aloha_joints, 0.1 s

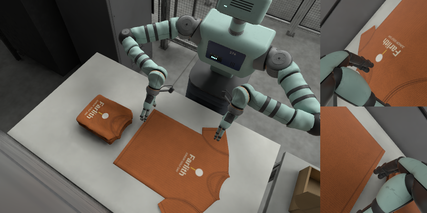R joints 66 68 -59 125 73 -92 102, 494 -195 88, 0 0 -100, 100 0 0, 81, tips 13 -10 103, 18 89 104, 3 90 105. L joints 76 66 -62 141 88 -112 127, 418 148 131, 0 0 -100, -100 0 0, 81, tips 13 10 103, 18 -89 104, 3 -90 105. Torso joints 213. Base. Camera 947 128 1028, -46 -27 -85, -52 85 2
[1.331, 1.146, -1.085, 2.463, 1.531, -1.958, 2.219, 1.00, 0.013, 0.010, 0.103, 0.018, -0.089, 0.104, 0.003, -0.090, 0.105, 1.148, 1.190, -1.031, 2.188, 1.278, -1.609, 1.785, 1.00, 0.013, -0.010, 0.103, 0.018, 0.089, 0.104, 0.003, 0.090, 0.105, 0.213, 0.000, 0.000, 0.000]

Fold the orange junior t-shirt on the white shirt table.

[1.286, 1.162, -1.074, 2.445, 1.480, -1.915, 2.163, 0.96, 0.013, 0.003, 0.104, 0.018, -0.082, 0.105, 0.003, -0.083, 0.105, 1.138, 1.182, -1.036, 2.183, 1.260, -1.603, 1.784, 0.94, 0.013, -0.003, 0.104, 0.018, 0.082, 0.105, 0.003, 0.083, 0.105, 0.213, 0.000, 0.000, -0.001]
